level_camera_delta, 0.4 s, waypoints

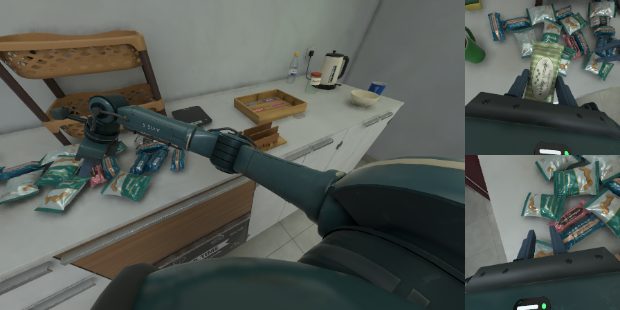R -413 322 304, -61 77 -19, -29 1 96, 29. L -594 225 149, -6 81 59, 100 0 9, 52. Base. Head -30 42. Camera 1347, 0 67 74, 100 0 0

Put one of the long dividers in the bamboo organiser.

R500500500 L500500500500500500498 B497438514
